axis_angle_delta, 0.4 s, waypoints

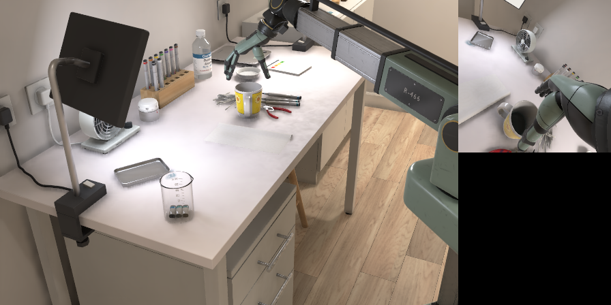R 289 -706 132, 0 0 -100, 94 -34 0, 96, tips 15 -12 123, 21 106 124, 4 106 125, -13 107 122. Camera 760 698 687, -24 -84 -48, -96 29 -3

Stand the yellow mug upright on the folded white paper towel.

position: -0.1 0.3 -5.6
